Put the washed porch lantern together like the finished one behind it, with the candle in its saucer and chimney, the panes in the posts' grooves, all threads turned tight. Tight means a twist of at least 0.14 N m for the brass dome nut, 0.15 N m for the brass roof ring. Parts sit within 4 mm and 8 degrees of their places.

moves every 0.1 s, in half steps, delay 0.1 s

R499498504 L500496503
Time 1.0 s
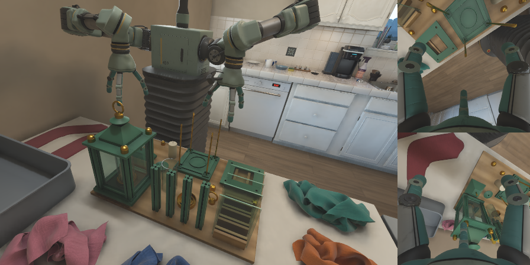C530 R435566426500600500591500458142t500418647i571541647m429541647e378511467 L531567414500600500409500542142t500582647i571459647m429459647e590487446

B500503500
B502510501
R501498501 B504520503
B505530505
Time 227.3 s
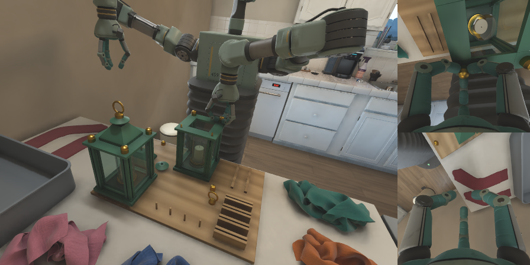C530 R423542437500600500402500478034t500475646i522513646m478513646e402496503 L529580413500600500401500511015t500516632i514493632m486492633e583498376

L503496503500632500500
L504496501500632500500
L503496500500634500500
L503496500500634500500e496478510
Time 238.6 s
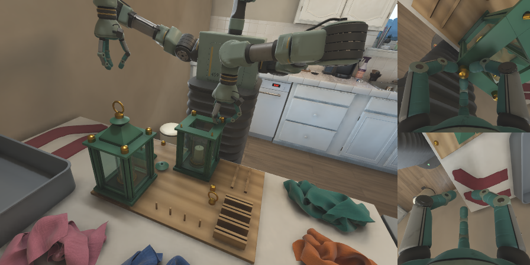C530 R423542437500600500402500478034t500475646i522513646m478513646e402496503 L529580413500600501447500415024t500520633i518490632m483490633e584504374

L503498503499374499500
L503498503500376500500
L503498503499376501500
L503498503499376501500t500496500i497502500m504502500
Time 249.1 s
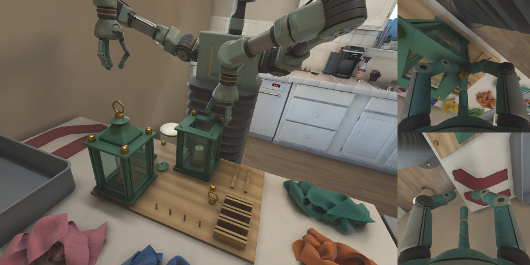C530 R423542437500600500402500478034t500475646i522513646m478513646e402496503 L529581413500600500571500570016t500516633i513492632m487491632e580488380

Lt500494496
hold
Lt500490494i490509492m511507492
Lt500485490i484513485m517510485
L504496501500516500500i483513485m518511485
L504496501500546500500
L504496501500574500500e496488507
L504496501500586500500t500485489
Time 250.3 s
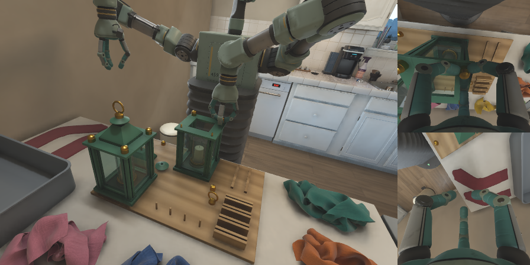C530 R423542437500600500402500478034t500475646i522513646m478513646e402496503 L529581413500600500597500524015t500516633i511491632m486493632e580486381

hold
hold
hold
L504496498500532500500i486516485m520509484
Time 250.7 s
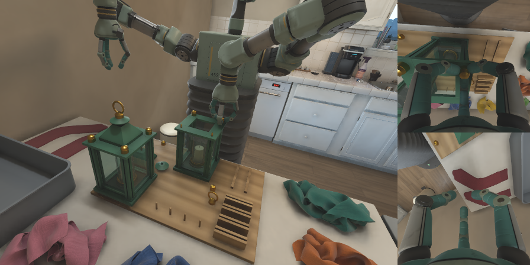C530 R423542437500600500402500478034t500475646i522513646m478513646e402496503 L529581413500600500598500522015t500516633i512491632m486493632e580486382

L504496498500558500500
L503498500500554500500
hold
L504496501i486518484m520506484
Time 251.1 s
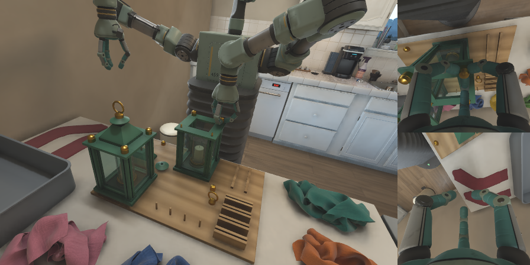C530 R423542437500600500402500478034t500475646i522513646m478513646e402496503 L529581413500600500600500498015t500516633i512491632m486495632e580485382

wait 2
Lt500488492i487512488m517504489
Lt500496498i496505497m506501497
Lt500501500i501500500m499500500
Lt500503500i502499500m498499500
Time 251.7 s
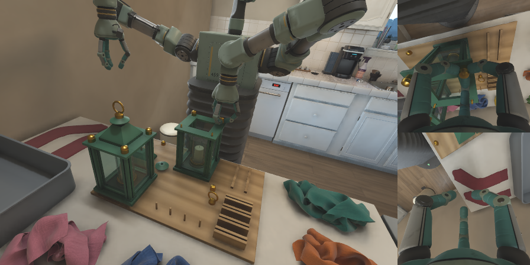C530 R423542437500600500402500478034t500475646i522513646m478513646e402496503 L529581413500600500600500495016t500516633i512490632m485495632e580485382

Lt500504500i503499500m497498500
L503498503t500504500i503499500m496498500
Lt500504500i505499500m497496500
hold
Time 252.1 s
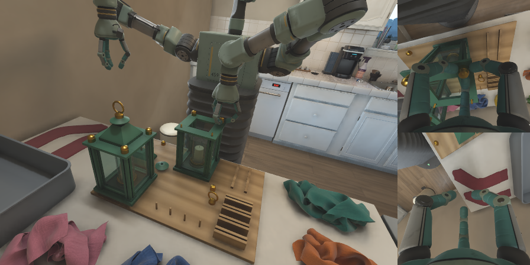C530 R423542437500600500402500478034t500475646i522513646m478513646e402496503 L529581413500600500600500494024t500521633i515488632m482493632e580485382

Li503500500m499496501
hold
Li501501500
hold
hold
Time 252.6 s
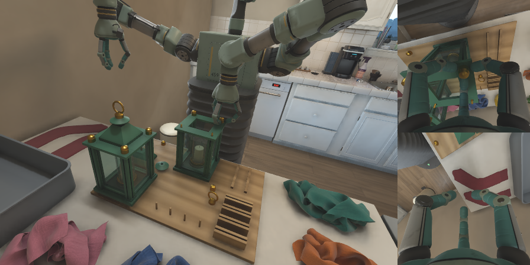C530 R423542437500600500402500478035t500475646i522513646m478513646e402496503 L529581413500600500600500494029t500523633i519489633m480489633e580485382

hold
Rt500499500
Rt500491503i507504503m493504503
Rt500475505i523513505m477513505
Rt500457504i538522503m461522503
Rt500457498i540524497m459523497
Rt500468495i528517495m471516495
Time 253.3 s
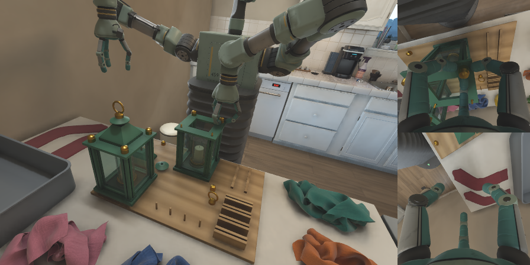C530 R423542437500600500402500478115t500434651i556532651m443533651e402496503 L529581413500600500600500494029t500523633i519489633m480489633e580485382

hold
hold
Ri502501499
hold
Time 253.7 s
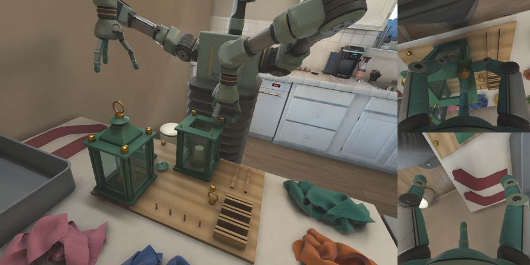C530 R423542437500600500402500478142t500418647i570541647m429540647e402496503 L529581413500600500600500494029t500523633i519489633m480489633e580485382

Le497494503
Le489476515
Le480454531
Le473442541
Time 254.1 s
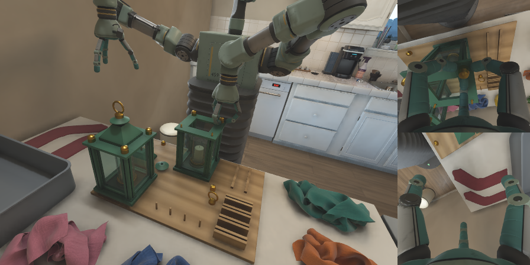C530 R423542437500600500402500478142t500418647i571541647m429541647e402496503 L529581413500600500600500494029t500523633i519489633m480489633e579483383

Le468440547
Le467444548
R513504501t500509500i493495500m507496500 L503484500
R531516501t500512500i490494500m510494500 L503460500e522478515
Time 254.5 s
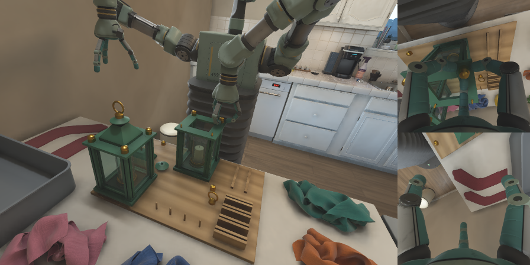C530 R423542437500600500402500478142t500418647i570541647m429540647e402496503 L529581413500600500600500494029t500523633i519489633m480489633e574472391

R541524502t500511500i490494500m509495500 L506448500e542492498
R538524503t500508499i490495499m508495499 L508452500
R530520503t500506500i490494500m509495500 L510462498
R524520503t500505500i490494500m509495500 L507468498
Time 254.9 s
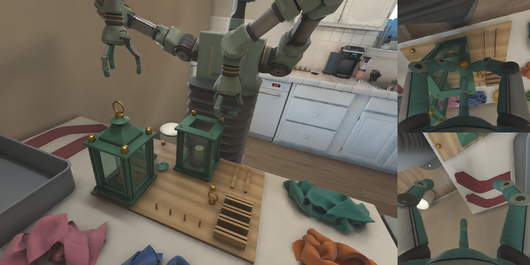C530 R429547437500600500402500478117t500433647i557533647m442533647e402497501 L529573413500600500600500494029t500523633i519489633m480489633e579469393

R521520503500498500500t500506500i489494500m509495500 L507470501501502499500e532520480
R521520503t500507500i490494500m509495500 L507472504500504500500e549586431
R523520502500498500500t500508500i490494500m509495500 L510470495500498503500e564640404
R524520500t500508500i490494497m510495500 L512470490497492506500e555624423
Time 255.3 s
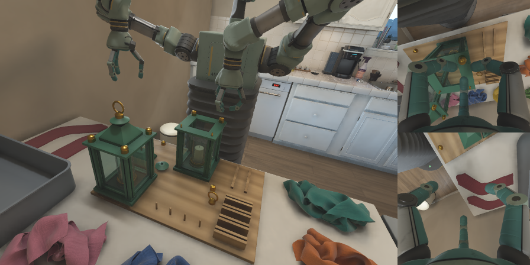C530 R432551437500600500403500477094t500440647i544526647m453527647e401499500 L530567413500600500600500492029t500523633i519489633m480489633e585472389

R530524500500498500500t500508500i490494493m510495497 L515468487497488503500e538576459
R545546504t500508500i489494489m510494493 L530458485499472499500e543526488
R564574507499496499500t500508500i489494489m510494489 L550450475501446496500
R580592508499496499500t500511495i490494493m510494489 L576450458501420499500
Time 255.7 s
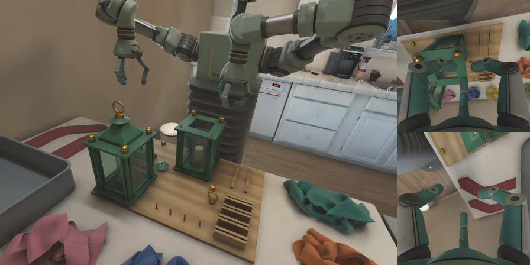C530 R438558437500600500403500476067t500450647i531518638m466520642e401500497 L534561410499600499600501505029t500523633i519489633m480489633e594489380

R587598506500494500500t500512491i491495496m509495492e504516425 L597458445501402499500
R586598500t500512488i494497499m509495496 L609464437500396500500
R583598495500496500500t500512490i496498499m507496498 L613466436500396500500e632522540
R573602488499496499500t500509494 L610464436500396500500
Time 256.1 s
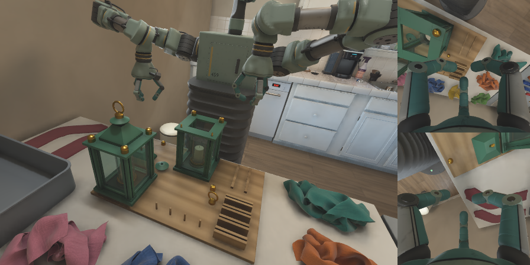C530 R453576437499600500404499473041t500466636i521512633m477513633e401503485 L550554400500600500579500561029t500523633i519489633m480489633e616489384

R563606487499494499500t500507498i499499500 L609464437500396500500
R553614492t500505499m501499500 L606464437499396499500
R547618502t500505500 L606464437499398499500
R540622515t500497500i496497498m504497498 L606464437500396497500
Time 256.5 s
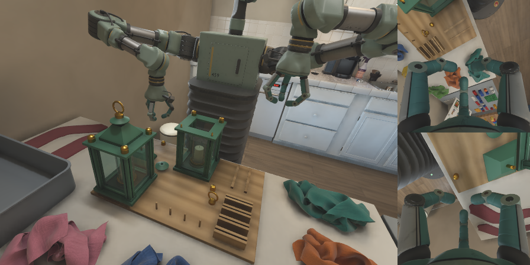C530 R465599435499600501404500471031t500476632i520511633m480511632e406516462 L573547386499600500518500598029t500523633i519489633m480489633e642495395

R532618524t500502500i499500500m501500500 L605466439501396499500
R519600523i501500500 L592470446499396499500
R509576514499500499500i502501501m498501501 L576478456499404499500
R500544506 L561490466499434499500
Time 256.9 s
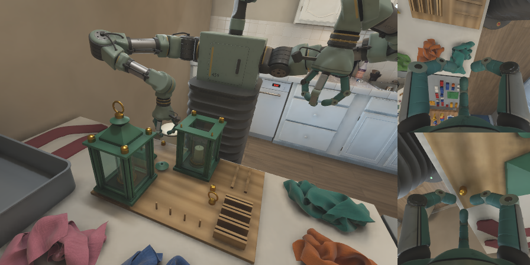C530 R470617438500600500404500471028t500477633i519511632m482511632e408529456 L588542376499600501461499592029t500523633i519489633m480489633e651498402

L547502472500468497500
L529504483
hold
hold
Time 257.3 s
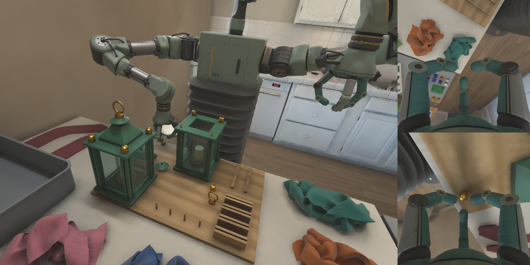C530 R470621438500600500404500471029t500477632i519511632m480511632e408533456 L596542371500600501442499582029t500523633i519489633m480489633e656501405

hold
hold
R500498503
hold
L497496503
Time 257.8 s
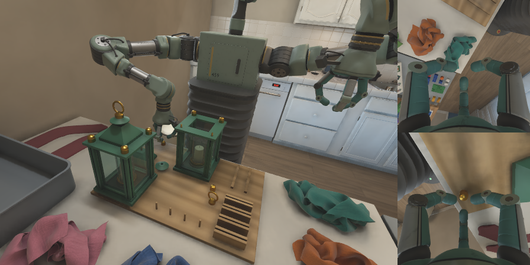C530 R470621438500600500404500471029t500477632i519511632m480511632e408533456 L596542371500600500443500582029t500523633i519489633m480489633e656501405

hold
hold
L499498504
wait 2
R500506503
R499516501
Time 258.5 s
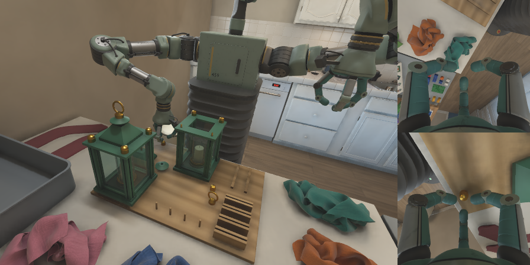C530 R470621438500600500404500471029t500477632i519511632m480511632e408533456 L596542371500600500443500582029t500523633i519489633m480489633e655501405

R499528501
R499534501
R500532503
R500524503
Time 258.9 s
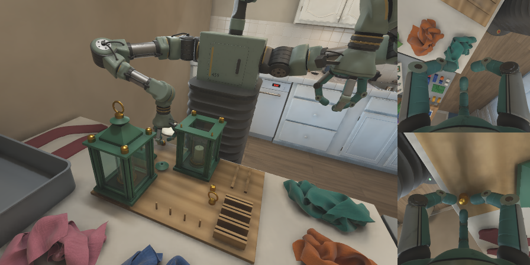C530 R470625438500600500404500471029t500477632i519511632m480511632e409537455 L596542371500600500443500582029t500523633i519489633m480489633e655501405

hold
hold
hold
Rt500504500i496498500m503498500
Rt500505500m504498500
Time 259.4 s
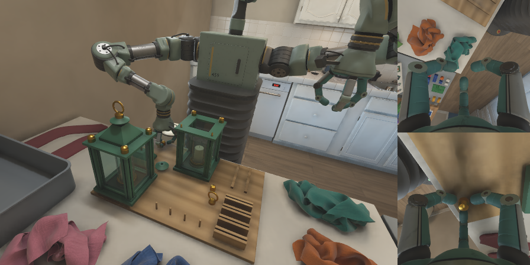C530 R470629438500600500404500471029t500477632i519511632m480511632e409539455 L596542371500600500443500582029t500523633i519489633m480489633e655501405

Ri496498500m504498500
Rt500504500i496498500m504498500
Rt500503500i496498500m504498500
Rt500501500i498499500m500500501
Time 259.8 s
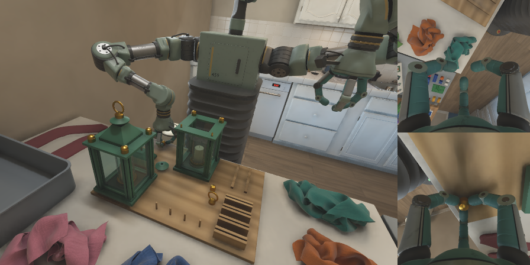C530 R470629438500600500404500471019t500483633i515509633m485509633e409539455 L596542371500600500443500582029t500523633i519489633m480489633e655501405

Rt500500499i497498498m503499498
Rt500503497i494497495m506497495
R499500501t500505496i492495494m509495494
Ri493496495m507496495
hold
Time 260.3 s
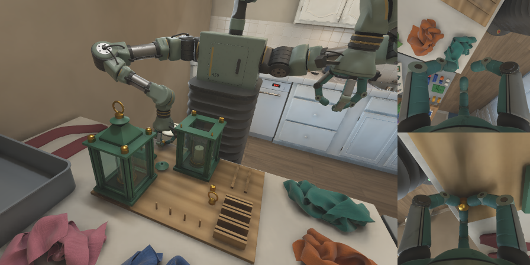C530 R470629438500600500404500471016t500484632i514508632m486508632e409539455 L596542371500600500443500582029t500523633i519489633m480489633e655501405

R500498503t500504498
hold
Rm506497497
R500494503
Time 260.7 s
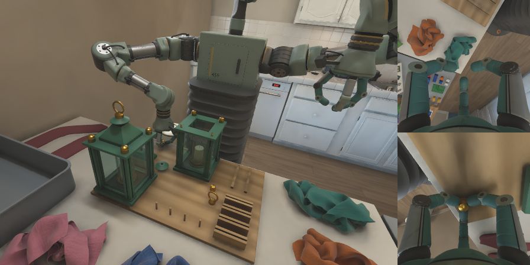C530 R469629438500600500404500471016t500484631i514507632m486508631e409539455 L596542371500600500443500582029t500523633i519489633m480489633e655501405

R500476503e500480497
R500452500e496460499
R500422497e493438502
R500398494
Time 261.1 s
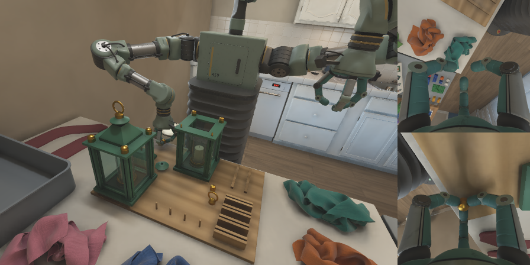C530 R470625438500600500404500471016t500484631i514507632m486508631e409536455 L596542371500600500443500582029t500523633i519489633m480489633e655501405

R505386483
R512384473500494500500
R521394465500464500500
R529404459500432500500
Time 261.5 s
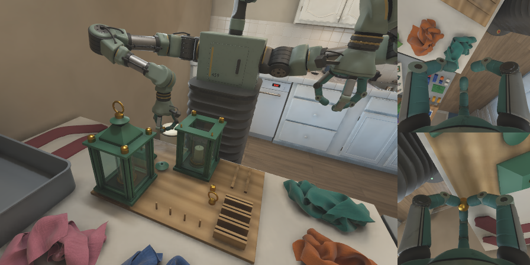C530 R471604434500600500405500468016t500484631i514507632m486508631e409518455 L596542372500600500443500582029t500523633i519489633m480489633e655501405

R536412446500414500500
R540414436500412500500i494499497m506495496
R541416429500414500500
R542416427500414500500
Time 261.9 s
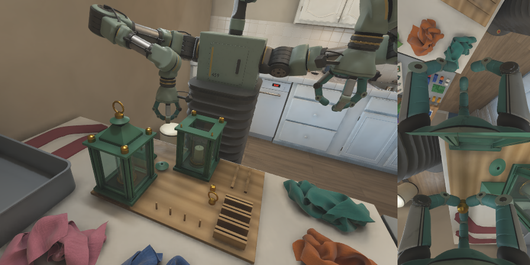C530 R476590425500600500428500431015t500484631i513506631m486508632e415506450 L596542371500600500443500582029t500523633i519489633m480489633e655501405

R541416426500414500500
R542416427500414500500
R541420429500410500500
R538430432500410500500
